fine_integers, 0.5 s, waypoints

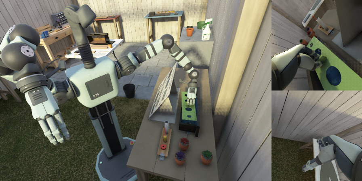R 498 -210 1396, 0 0 -100, 100 0 0, 81, tips 13 -10 103, 18 89 104, 3 90 105, -11 90 102. L 356 509 956, 1 -2 -100, -66 75 -2, 1, tips 13 -30 104, 18 -45 105, 4 -44 105, -11 -39 102. Base. Camera 857 -151 1693, -71 37 -60, 53 84 -12
49760,-20974,139596,-22217,-22203,34,8060,1256,-1035,10329,1775,8898,10428,332,8962,10529,-1054,8989,10218,35619,50909,95621,11007,-29422,283,114,1281,-3035,10439,1796,-4452,10497,398,-4367,10515,-1061,-3882,10173,0,0,0

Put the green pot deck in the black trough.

49789,-21017,139587,-22217,-22204,25,8060,1251,-1032,10330,1776,8896,10428,329,8961,10529,-1056,8988,10219,36235,51201,94916,9831,-29597,-921,0,1239,-4413,9935,1678,-3674,10141,412,-3693,10159,-1055,-3935,10258,-8,0,-3
